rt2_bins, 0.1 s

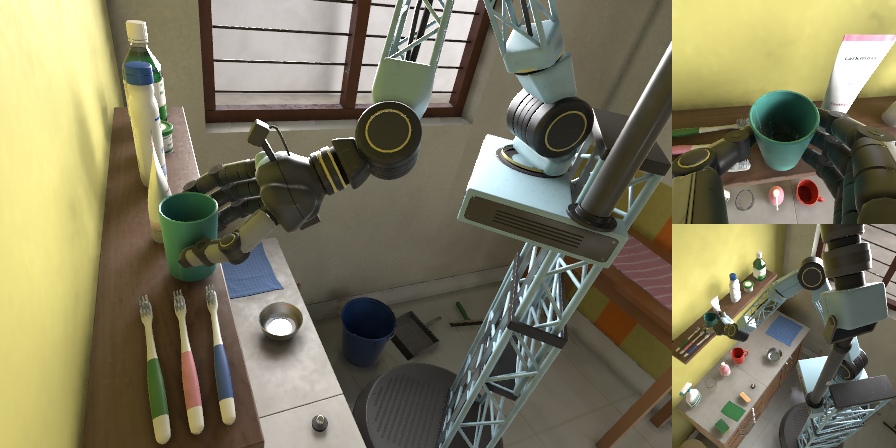R 483 672 1443, 71 51 -49, 58 -81 -1, 62, tips 0 -45 176, 30 39 178, 0 40 178, -30 36 178. Camera 177 1021 1787, 26 -78 -57, -91 -40 13

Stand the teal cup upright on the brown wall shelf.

0 128 129 127 128 128 128 175 128 128 128 128 128 128 128 128 128 128 128 128
